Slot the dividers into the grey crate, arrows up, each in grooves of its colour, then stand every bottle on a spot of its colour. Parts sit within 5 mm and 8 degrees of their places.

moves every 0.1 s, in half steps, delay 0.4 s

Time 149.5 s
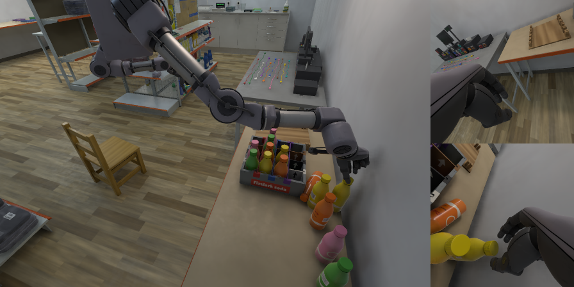C538 R613629372533591473563500578039t515519624i523574626m505574625r489540566l473538559e507566382 L457628549508599492406505467020t515471624i522436625m505435625r489459566l473462560e355577514

Rt500504500i499494500m500494500
R498500498t501500500i500499500m500494500
Rt501507498i500496498m500497498
Rt502521494i499490497m500493496r500500498l500500498
Rt502526491i499488496m500491495r500500497
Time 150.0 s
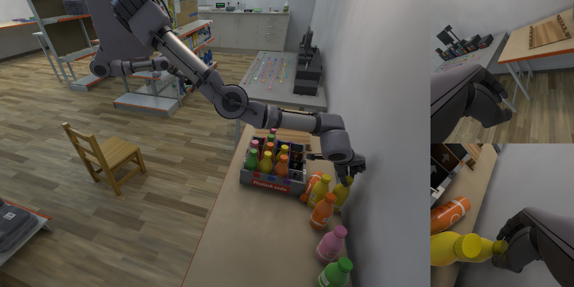C538 R613634373533591473563500578026t515525625i522566626m505567626r489540566l473538559e510564385 L457628549508599492406505467020t515471624i522436625m505435625r489459566l473462560e356577514

Rt502524492r500500497l500500497
R500496500i499487496m500489496r500500497
R502486500r500500497l500500498
R502470502t502524492i499486496m500488495r500500497l500500498
R499442516t502527490i499485495m500487494r500500497l500500498
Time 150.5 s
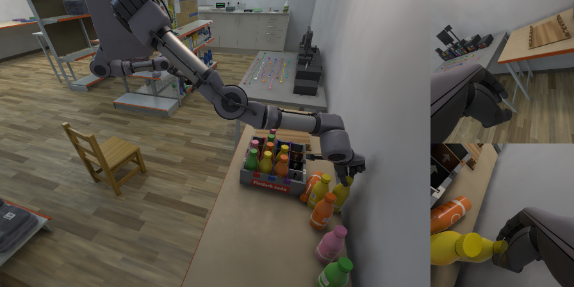C538 R613635372533591473563500578022t515528624i522564625m505565625r489540564l473538557e510564385 L457628549508599492406505467020t515471624i522436625m505435625r489459566l473462560e355577514

R490418535t503529490i499484495m500486494r500501497l500501498
R482416563t504531488i499483494m500485493l500501498
R475426588r500501498l500501498
R470438608r500501498l500501498
R469454612
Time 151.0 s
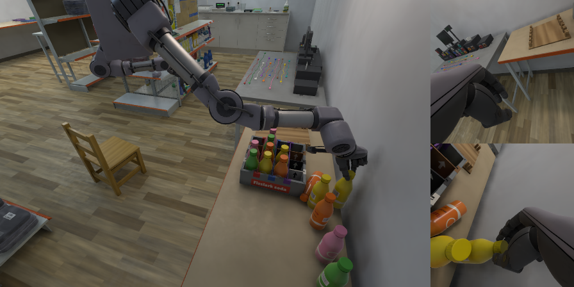C538 R612626375533591473563500578022t514528624i522564625m505565625r489540559l473538554e506567382 L457628549508599491406505467020t515471624i522436625m505435625r489459566l473462560e356577514

R469468616
R467476618
R467484618
R465490620
R467494616
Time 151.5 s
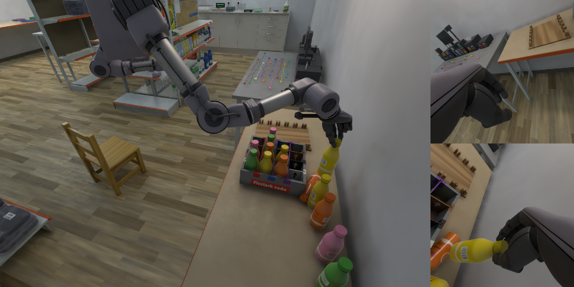C538 R605610399533591473563500578021t514528624i522564625m505565625r488542556l472540551e497575384 L457628549508599492406505467020t515471624i522436625m505435625r489459566l473462560e356577514

R470500606
R478510575
R487518547
R495514518
hold
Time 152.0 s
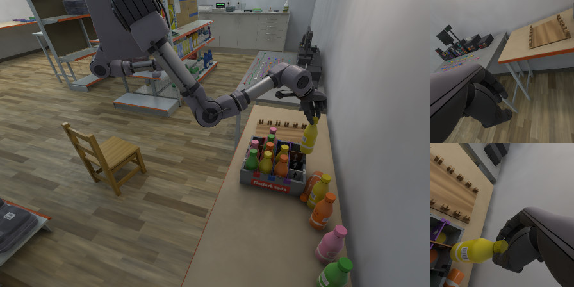C538 R597607428533591473563500578021t515528624i522564625m505565625r488542556l472540551e492584408 L457628549508599492406505467020t515471624i522436625m505435625r489459566l473462560e356577514

hold
hold
R498506502504500500500
R496518502504500502500
R496544500
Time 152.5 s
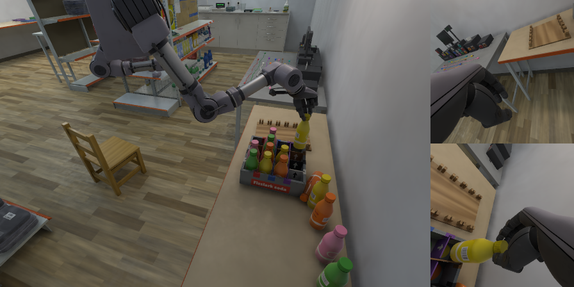C538 R593610439533591473563500578021t515528624i522564625m505565625r488542556l472540551e489586418 L457628549508599492406505467020t515471624i522436625m505435625r489459566l473462560e356577514

R500568500
R500582500
R500582500
R500562500
R500540502
